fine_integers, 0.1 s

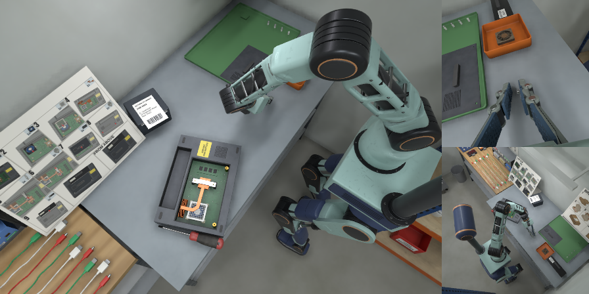R 427 -22 39, -4 -71 -70, -100 5 0, 17. Base. Camera 178 574 884, 27 -36 -89, -79 -61 0
42696,-2158,3871,17096,-17882,7108,1699,0,0,0

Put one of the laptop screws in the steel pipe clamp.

42617,-2219,3771,17121,-17875,7100,1700,9,11,3
